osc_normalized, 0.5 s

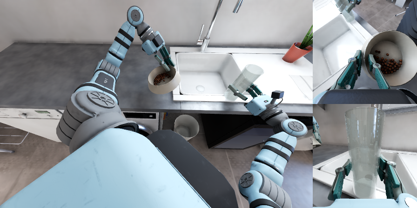R 592 46 998, 41 91 -6, 91 -41 0, 63. L 417 337 1038, 25 -63 -74, -97 -16 -19, 18. Camera 69 52 1375, 38 40 -83, 73 -68 0

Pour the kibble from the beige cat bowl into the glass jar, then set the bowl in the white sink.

[0.000, 0.000, 0.000, 0.000, 0.000, 0.000, 0.12, 0.383, -0.378, 0.309, -0.191, -0.152, 0.074, 1.00]
